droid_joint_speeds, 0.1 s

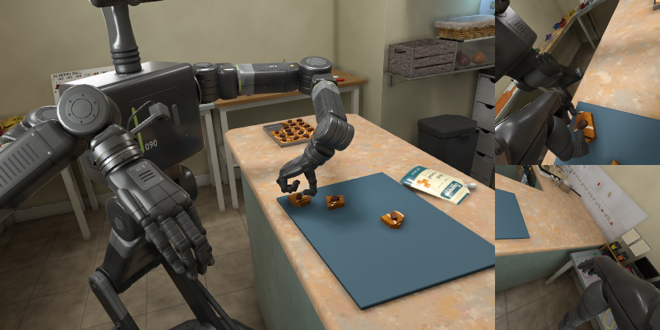R joints 66 64 -41 130 -113 98 -127, 401 -268 1132, 0 0 -100, 100 0 0, 96, tips 15 -12 123, 21 106 124, 4 106 125, -13 107 122, -28 104 102. L joints 85 50 -101 106 117 -92 -115, 308 219 942, 0 0 -100, 98 20 0, 17, tips 17 -24 106, 17 -69 108, 7 -44 74, -10 -41 66, -22 -39 60. Torso joints 352. Base. Camera 781 -538 1458, -58 69 -42, 79 60 -10

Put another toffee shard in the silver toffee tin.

[0.00, 0.00, 0.00, 0.00, 0.00, 0.00, 0.00, 0.00, 0.000, 0.000, 0.000, 0.000, 0.000, 0.000, 0.000, 0.000, 0.000, 0.000, 0.000, 0.000, 0.000, 0.000, 0.000, -0.07, -0.01, -0.01, -0.04, -0.06, 0.04, -0.04, 0.88, 0.000, 0.000, 0.000, 0.000, 0.011, 0.000, 0.000, 0.000, 0.000, 0.000, 0.000, 0.000, 0.000, 0.000, 0.000, 0.000, 0.000, 0.000, 0.00]
